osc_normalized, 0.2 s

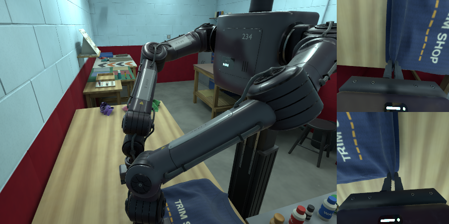R 532 -12 913, -1 0 -100, 97 -24 -1, 8. L 584 211 912, -1 0 -100, -97 23 1, 6. Base. Camera 683 470 1463, -45 -79 -42, -87 50 0

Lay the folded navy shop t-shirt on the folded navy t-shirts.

[0.071, -0.016, -0.079, 0.014, 0.073, 0.002, 0.85, 0.068, -0.006, -0.091, 0.017, 0.073, 0.000, 0.96, 0.000, 0.000, 0.000]
